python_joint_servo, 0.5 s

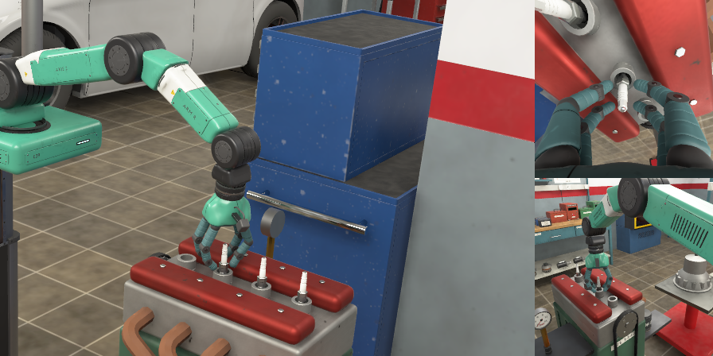R joints 5 65 55 3 66 114, 677 -42 975, -11 6 -99, -51 -86 0, 28, tips 18 -22 146, 18 22 147, -18 22 147, -18 -22 147. Torso joints 924. Camera 1584 -1434 1754, -47 81 -34, 84 53 9
arm.servo_j([0.090, 1.134, 0.964, 0.060, 1.157, 1.991])
arm.gripper.move(0.028)
arm.move_thumb(0.018, -0.022, 0.146)
arm.move_index(0.018, 0.022, 0.147)
arm.move_middle(-0.018, 0.022, 0.147)
arm.move_ring(-0.018, -0.022, 0.147)
torso.move(0.924)

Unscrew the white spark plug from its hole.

arm.servo_j([0.089, 1.141, 0.956, 0.060, 1.159, 1.991])
arm.gripper.move(0.007)
arm.move_thumb(0.018, -0.012, 0.146)
arm.move_index(0.018, 0.010, 0.147)
arm.move_middle(-0.018, 0.010, 0.147)
arm.move_ring(-0.018, -0.010, 0.147)
